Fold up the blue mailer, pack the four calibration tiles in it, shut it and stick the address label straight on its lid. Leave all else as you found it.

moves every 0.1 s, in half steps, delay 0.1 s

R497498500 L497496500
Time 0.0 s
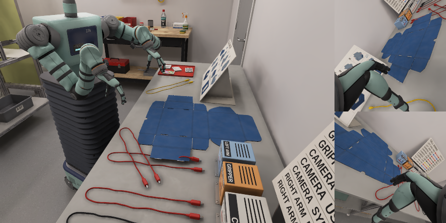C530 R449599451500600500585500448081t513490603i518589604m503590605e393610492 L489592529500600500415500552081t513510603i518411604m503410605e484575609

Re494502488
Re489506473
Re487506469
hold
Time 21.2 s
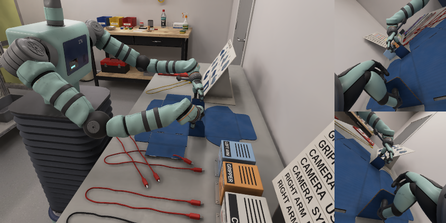C530 R537616432519594528553466578025t516513590i513566591m505536562e447594393 L545616480509594467474534590024t514486590i513435591m505464563e469588542

R494454467489498507500t498502500i500497500 L496450520512500504500
R478478444485496509500 L444458486516500505500
R463504411480494512500t500510498i501490497m500500498 L391468453522500505500
R455516397479492514500t500503500i500498500m500500501 L372486426522502505500
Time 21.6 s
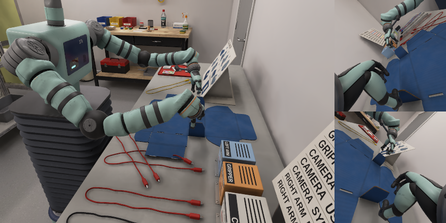C530 R533611417511598516553481583020t513517590i514561591m505536562e447588383 L534607481506598481473519594025t513487590i513435591m505464563e469585552

R454522394479492514500t500507499i501492498m500500499 L379502408519502508500
R462536397479492514500t500497501i499503502m500500501 L395518395517502508500
R467546407483492512500 L407532386513502506500
R477546433489496507500 L413548391512500504500
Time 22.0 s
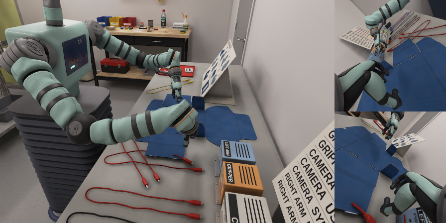C530 R525617396502600503549496587015t513520590i514559591m505536562e444585375 L513610462502600494473507596025t513487590i513435591m505464563e469586548

R487538462 L422558406509500505500
R493522484 L450558441506502502500
L478552477
L493534497
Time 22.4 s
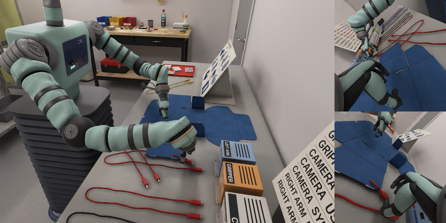C530 R522625388500600501548499587019t513517591i514562592m505536562e441586373 L500623445500600501473499596025t513487590i513435591m505464563e468591535

L497514503
hold
hold
hold
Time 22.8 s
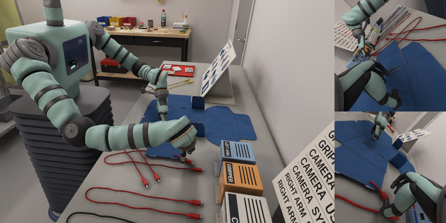C530 R523625389500600500549500587019t513517591i514562592m505536562e441586373 L500626445500600500473500596025t513487590i513435591m505464563e466594534

R500514500t500502500i500499500 L500510503
R501530498t501505499i501494498m500500499 L502524504
R502526501t500502500i500498500m500500501 L500526503
R499516502t501504500i501495500 L499520502
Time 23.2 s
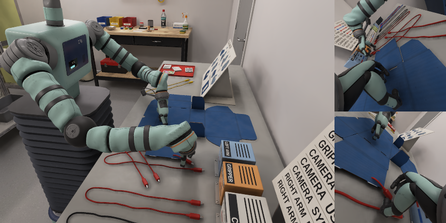C530 R523629388500600500549500587015t514520590i514558591m505536562e442587374 L500630445500600500473500596025t513487590i513435591m505464563e465595534

R497506503i500496501m500500501 L497514503
Ri501495500 L497510503
Rt500503500i500495500 L497512503
R500498500t500503500i501495500 Li500500501
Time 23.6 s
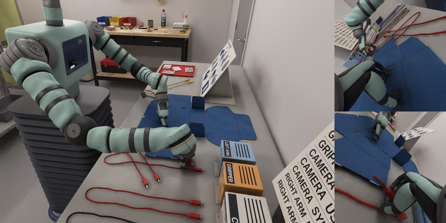C530 R523631388500600500549500587010t514522590i515554592m505536563e442587375 L500632445500600500473500596025t513486590i513434591m505464563e464596533

Rt500503500i500495500
Rt500503500i500495500
Rt500503500i500495500 Li500500502
Rt500503500
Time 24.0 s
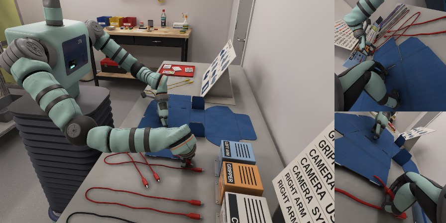C530 R523631388500600500549500587004t515526591i515549592m505536563e442587375 L500632445500600500473500596025t513486590i513434591m505464563e464596533

Rt501506497i502493496m500500499 Lt501501501
Rt501514492i503486490m500500497 L499514502
Rt503520487i505481484 L497516500
Rm500500497
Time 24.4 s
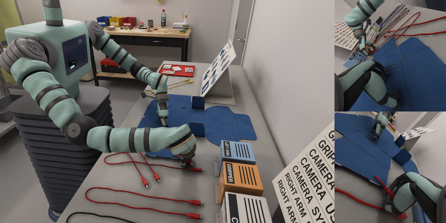C530 R523631388500600500549500587002t515527590i516547592m505536561e442587375 L500632445500600500473500596025t513487590i513435591m505464563e464596533

Rt503522486i504479483m500500497
Ri505479484
Rm500500497
Li499499502
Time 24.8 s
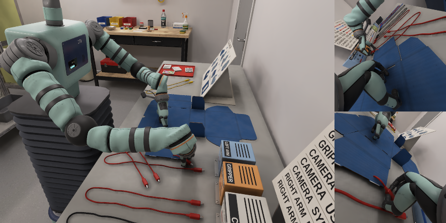C530 R523631388500600500549500587002t515528591i516548592m505536558e442587375 L500632445500600500473500596025t513487590i513435591m505464563e464596533

Li499499503
Rm500500498
L499518502
Lt502501501
Ri505479482m500501498
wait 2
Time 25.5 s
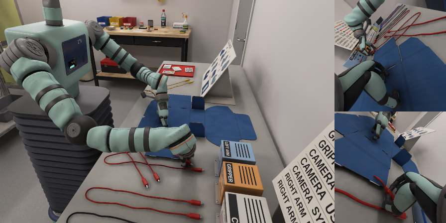C530 R523631388500600500549500587002t515528591i515548593m505537553e442587375 L500631445500600499473501596025t513487590i513435591m505464563e464596533

R498494493500518500500 Li500498502
R493492487500536500500
R485492480500548500500
R482494478500556500500e446530477 Li499497503
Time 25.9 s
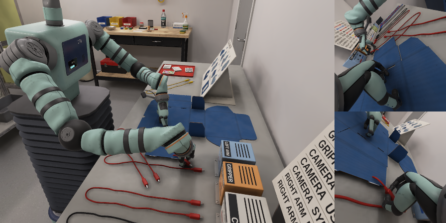C530 R522630386500600500564500577002t515528591i516548593m505537553e439589373 L500632445500600499473501596025t513487590i513435591m505464563e464596533

R478496480502558501500e445530482
R477498481502558501500e449526484 Lt502500501
R479500481500552500500e458522489
R484500479500542500500
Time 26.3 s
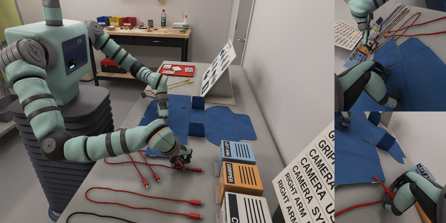C530 R516630381500600500592500539002t515528591i516547593m505537553e424597368 L500631445500600499473501596025t513487590i513435591m505464563e464596533

R491500480500528500500 Li499497503
R496500479500518500500 Li499497503
R500500477 Lt502501502
R503500477500502500500
